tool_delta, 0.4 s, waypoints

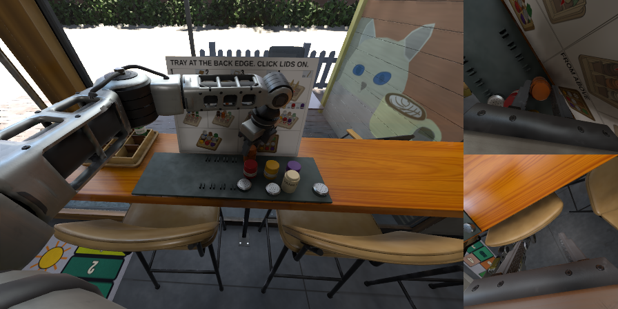R 510 229 159, 0 100 0, 96 0 -30, 70. L 59 351 404, -17 97 19, 74 0 68, 38. Base. Head 17 43. Camera 413, 0 68 73, 100 0 0

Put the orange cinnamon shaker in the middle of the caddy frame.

R500500500 L506499480500500500462 B500500500 E499500
